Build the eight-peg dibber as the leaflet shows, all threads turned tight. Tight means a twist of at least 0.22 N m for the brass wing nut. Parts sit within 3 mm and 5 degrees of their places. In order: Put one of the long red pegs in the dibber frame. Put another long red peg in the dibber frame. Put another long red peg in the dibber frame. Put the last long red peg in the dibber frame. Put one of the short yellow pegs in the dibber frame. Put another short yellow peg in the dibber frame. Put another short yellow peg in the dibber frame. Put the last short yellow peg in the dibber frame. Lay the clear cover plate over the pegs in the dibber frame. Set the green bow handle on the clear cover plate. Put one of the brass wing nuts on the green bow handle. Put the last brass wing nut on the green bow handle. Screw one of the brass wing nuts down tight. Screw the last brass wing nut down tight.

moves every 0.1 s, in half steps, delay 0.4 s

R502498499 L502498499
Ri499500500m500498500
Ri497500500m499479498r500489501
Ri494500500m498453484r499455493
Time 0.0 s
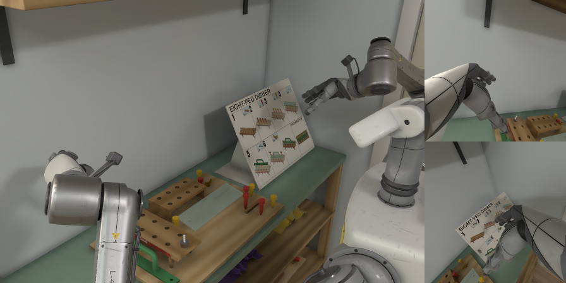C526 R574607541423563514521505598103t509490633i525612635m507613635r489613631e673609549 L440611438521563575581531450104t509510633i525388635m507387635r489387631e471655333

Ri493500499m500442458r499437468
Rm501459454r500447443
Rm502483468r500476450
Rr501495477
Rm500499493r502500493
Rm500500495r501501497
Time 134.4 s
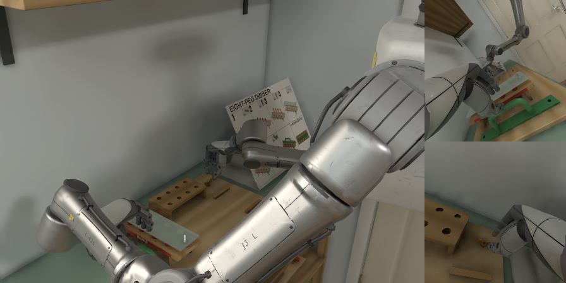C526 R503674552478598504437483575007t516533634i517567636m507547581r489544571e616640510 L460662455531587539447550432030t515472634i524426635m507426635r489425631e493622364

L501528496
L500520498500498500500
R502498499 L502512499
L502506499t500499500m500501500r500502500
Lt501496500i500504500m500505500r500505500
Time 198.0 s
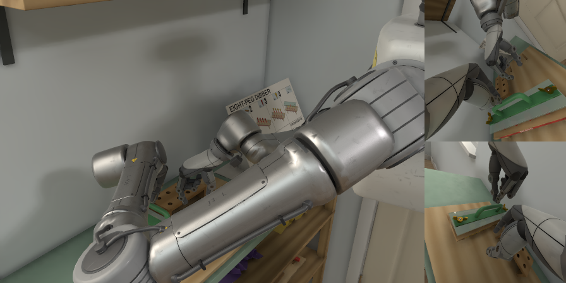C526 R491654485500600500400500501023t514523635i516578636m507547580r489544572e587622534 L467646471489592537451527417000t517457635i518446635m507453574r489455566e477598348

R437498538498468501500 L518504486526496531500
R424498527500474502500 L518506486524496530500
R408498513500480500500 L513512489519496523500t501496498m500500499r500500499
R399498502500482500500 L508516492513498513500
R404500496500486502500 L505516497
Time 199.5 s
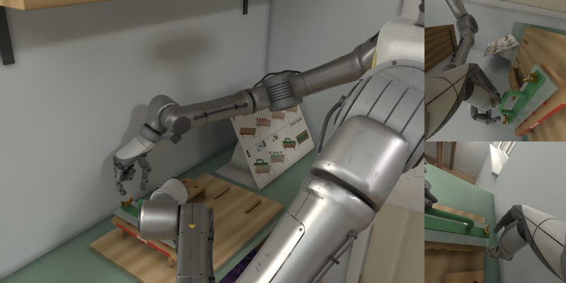C526 R449655497500600500412500453023t514523635i516578636m507547580r489544572e554597535 L472649467455564562443532425000t517457634i518444636m507453573r489455565e500618333

hold
R504496499
R506496499 Lt501497499
hold
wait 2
L504504501
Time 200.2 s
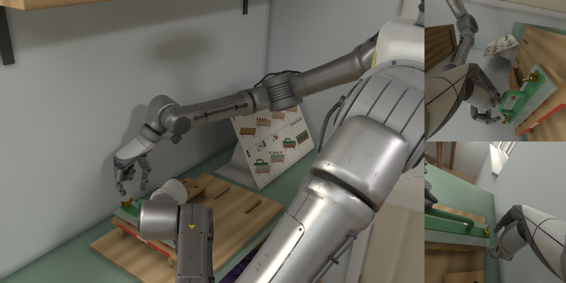C526 R449655497500600500412500453023t514523635i516578636m507547580r489544572e555597535 L472649467455564562443532425000t517457634i519444636m507453573r489455565e500618333

L503510503501500502500
L501514502
L501516502
L502518500t501495498i501505498
L502520500t503487496i503515494
L502522500t501493498i501510497m500500501r500500501
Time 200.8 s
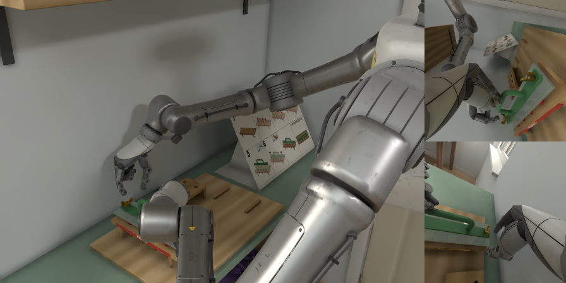C526 R449655497500600500412500453023t514523635i516578636m507547580r489544572e555597535 L472651467454563563442533425000t517457634i519444636m507453573r489455565e501619334

L502526500t501493498i500508497
Li500510496m500500502r500500502
hold
hold
R501504502 Lt501492499i502510497
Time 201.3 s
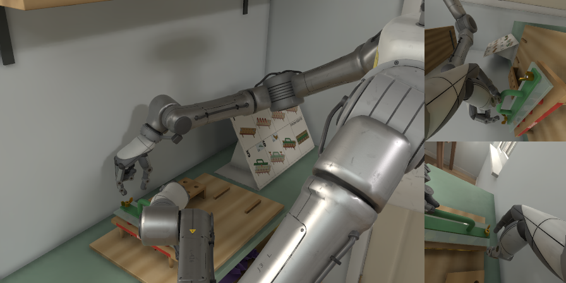C526 R449655497500600500412500453023t514523635i516578636m507547580r489544572e554597535 L472651467454562564442533426000t518456634i518444636m507453574r489455566e501619334

R501510502 L502528500
R501516504500500498500 Lt501491498
R501520504 Lt501492497
R501516504 Lt501492497
R503510503 Lt501493497
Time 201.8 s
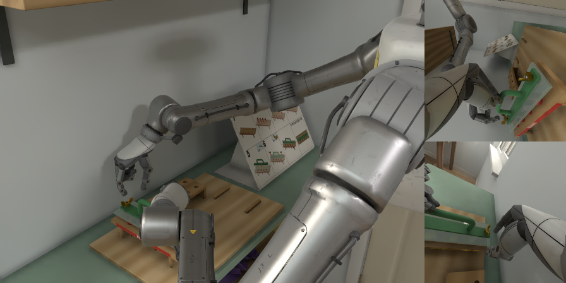C526 R449656497500600500412500453023t514523635i516578636m507547580r489544572e555597535 L472651467454562564442533426000t517456635i518444636m507453575r489455567e501619334

R515504506 L501526502
R527502507
R530500497
R522500485
R511500472
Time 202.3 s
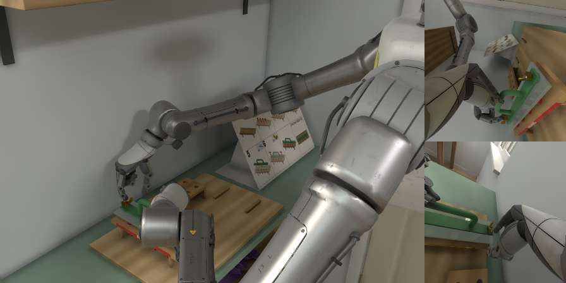C526 R451660498501600500412501453023t514523635i516578636m507547580r489544572e555599535 L472651467454562564442533426000t518455634i518443636m507453576r489455567e501619334

R502500466
R492500465
R484502472
R477502484i500503500
R472502497i500504500
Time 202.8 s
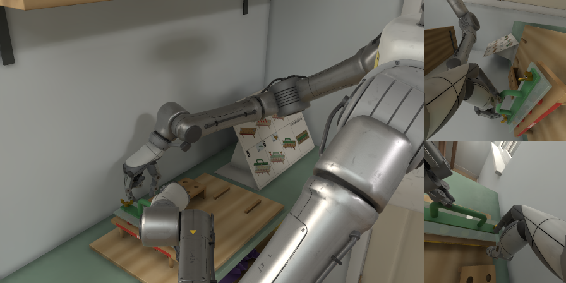C526 R455660493500600501412501453023t514523635i516577635m507547580r489544572e559601535 L472651467454562564442533426000t518456634i518444636m507453576r489455567e501619334

R474500512i500505501
R480500524i499506501
R490500533i499506501
R501500537e505488515
R512500536e513492522
